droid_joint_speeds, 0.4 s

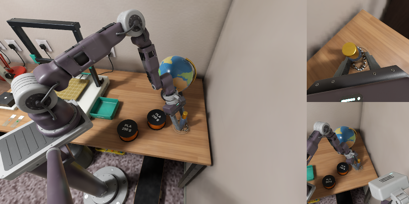R joints 2 69 -20 107 -92 10 -10, 522 -239 774, 2 -50 -87, -100 -5 0, 50. Camera 164 -404 1383, 45 47 -76, 72 -69 0

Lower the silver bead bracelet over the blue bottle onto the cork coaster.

[0.00, 0.01, 0.00, 0.00, -0.01, 0.00, 0.01, 0.38]
